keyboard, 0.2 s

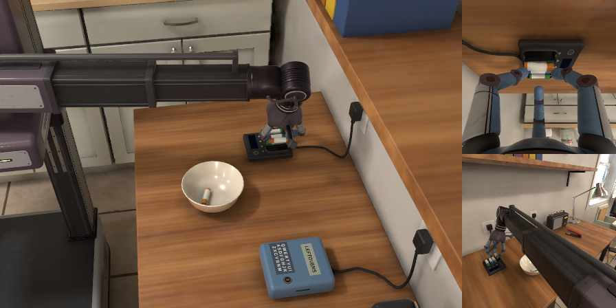R 123 901 1029, -6 92 39, -93 -20 32, 37, tips 0 -29 146, 24 18 146, -17 10 143. Camera 976, 0 69 72, 100 0 0

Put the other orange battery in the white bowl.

> r21 i1 x15
